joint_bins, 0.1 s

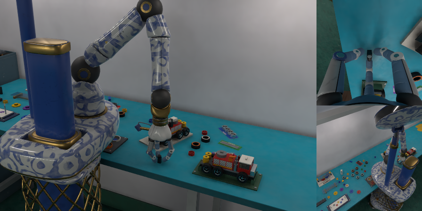R joints 66 40 -25 136 69 17 -124, 65 -309 25, 0 0 -100, 87 -49 0, 27, tips 0 -22 147, 18 11 146, -18 11 146. Torso joints 586. Base. Camera -1096 -694 757, 87 30 -39, 33 -94 2

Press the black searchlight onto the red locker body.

128 128 128 128 128 128 128 35 128 130 128 126 127 128 130 127 128 128 128 128 128
